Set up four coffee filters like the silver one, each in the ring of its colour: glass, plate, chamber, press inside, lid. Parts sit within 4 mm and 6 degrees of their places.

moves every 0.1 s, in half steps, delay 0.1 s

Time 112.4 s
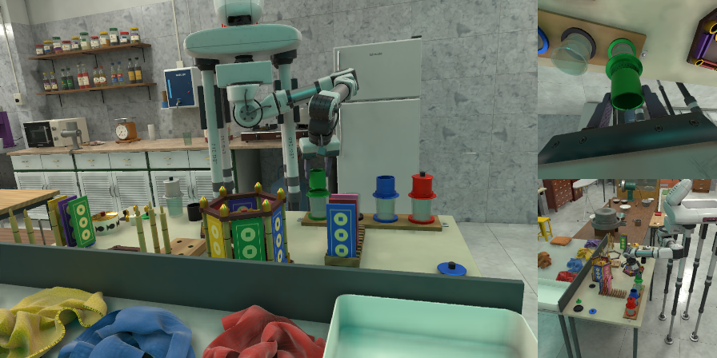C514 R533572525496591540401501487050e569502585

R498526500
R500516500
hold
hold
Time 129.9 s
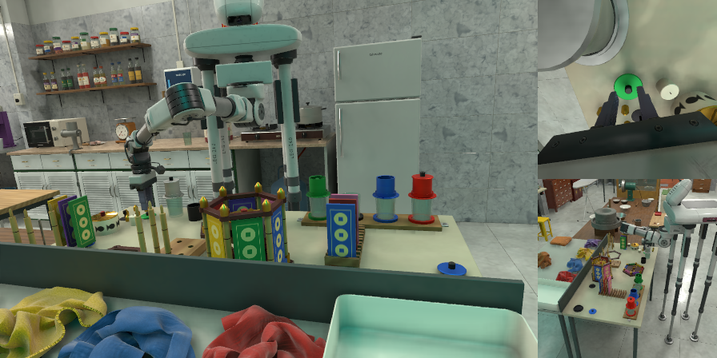C514 R382599565499600499483499401033e442507505

R498518500500500498476
R500520500
R500520500
R500514500
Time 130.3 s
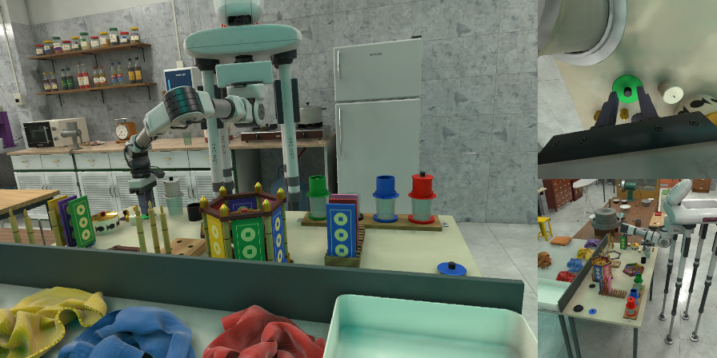C514 R382603565500600499483499401033e441510506

hold
hold
hold
hold
R500500500500500502496
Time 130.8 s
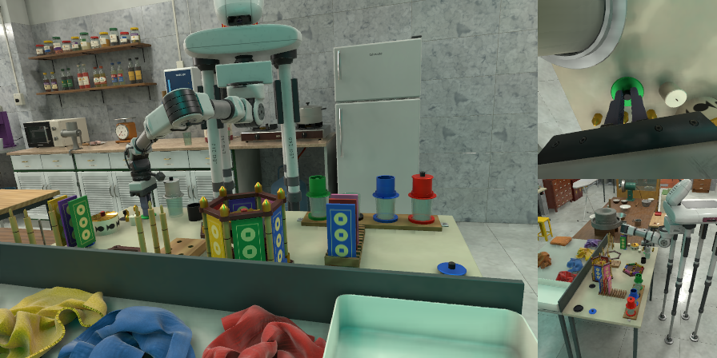C514 R382604565500600499483499401013e440510506

R500500500500500500504
hold
hold
R500476500
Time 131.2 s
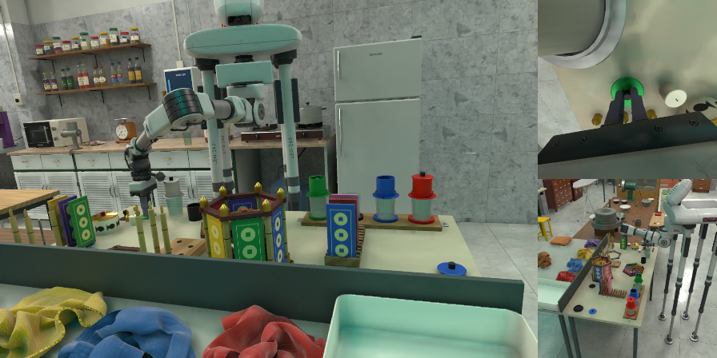C514 R382604565500600499483499401013e440510506

R502450496
R511424483
R523410468
R538412449
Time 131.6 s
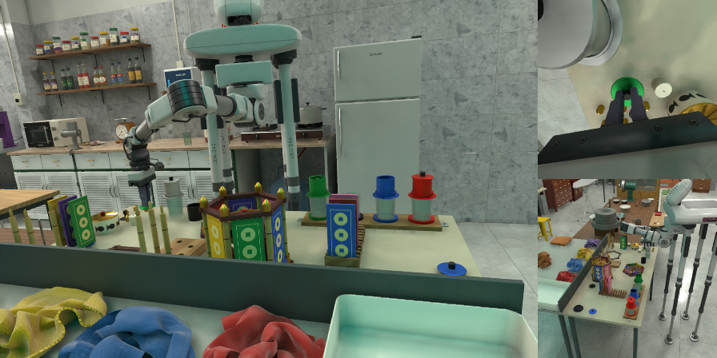C514 R384589562500600499483499401013e448501504

R549426434
R558442423
R567454418
R573464417
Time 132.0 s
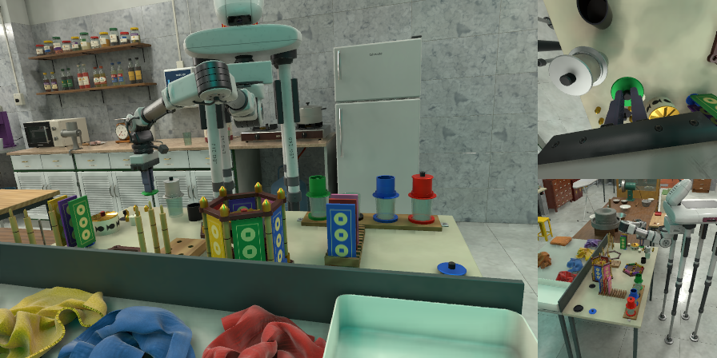C514 R394577548500600499483499402013e464494501

R577470419e626508495
R582478423e628534497
R586484424
R590488428
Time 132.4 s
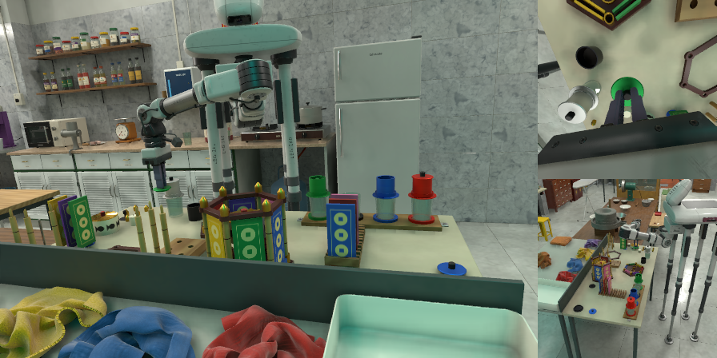C514 R411571531500600499483500401013e491495500

R593490434
R597492441
R602494445
R606494453
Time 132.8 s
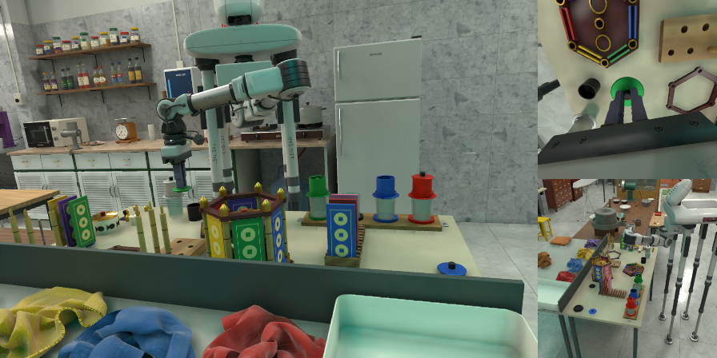C514 R431569518500600499483499401013e517496507

R607492461
R610492469
R612494476
R615494484
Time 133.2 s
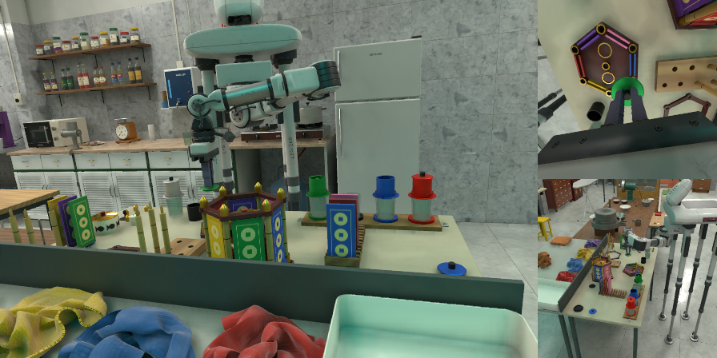C514 R455568509500600499483499401013e541497523

R614492490
R614492498
R615494506e562518615
R614494514e553514622
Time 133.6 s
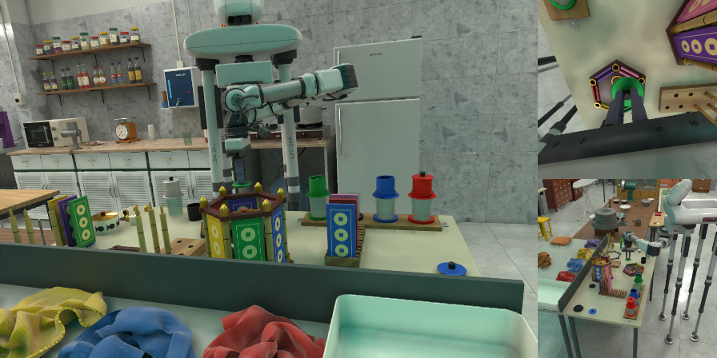C514 R479566508501600499483499401013e558500545

R614492518e539498627
R613492524e529496630
R611492529
R609494535
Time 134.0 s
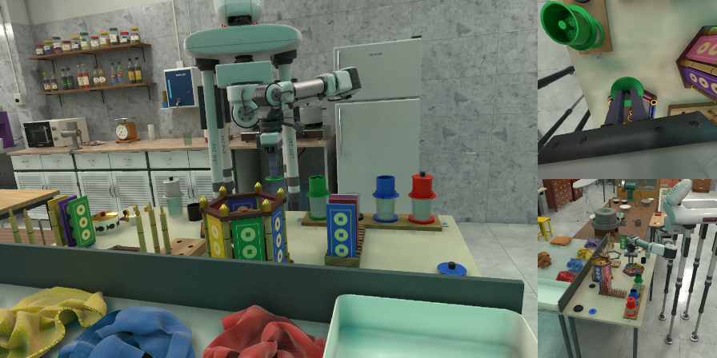C514 R503564512501600499483499401013e567501573

R608494539
R602496541
R592500540
R567506530
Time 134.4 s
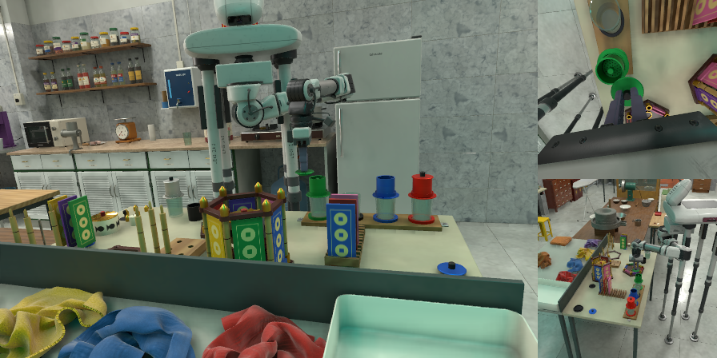C514 R526563521501600500483500401013e568505598

R540512519
R517510509
hold
R500500500
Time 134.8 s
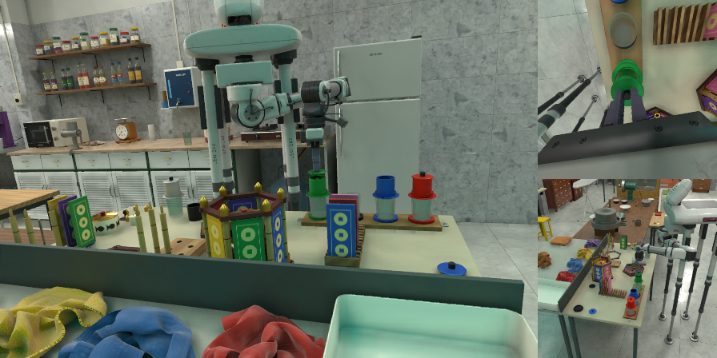C514 R534565524501600500483500401013e567507608

hold
R500502500
R500510500
R498520500
R498520500
